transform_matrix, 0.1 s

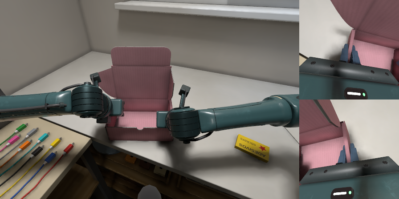R 471 -77 36, 72 -1 -69, -2 -100 -1, 9. L 486 132 52, 63 -2 -78, -1 -100 1, 8. Base. Head 0 40. Camera 113 0 422, 77 0 -64, 0 -100 0
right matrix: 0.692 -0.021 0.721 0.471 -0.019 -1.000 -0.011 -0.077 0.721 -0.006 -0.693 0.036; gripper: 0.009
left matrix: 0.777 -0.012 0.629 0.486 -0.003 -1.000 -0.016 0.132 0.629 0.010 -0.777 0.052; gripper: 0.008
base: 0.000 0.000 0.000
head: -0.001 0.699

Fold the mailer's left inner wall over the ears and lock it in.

right matrix: 0.672 -0.012 0.740 0.472 -0.018 -1.000 0.000 -0.075 0.740 -0.013 -0.672 0.034; gripper: 0.000
left matrix: 0.743 -0.013 0.669 0.487 -0.006 -1.000 -0.012 0.134 0.669 0.005 -0.743 0.040; gripper: 0.007
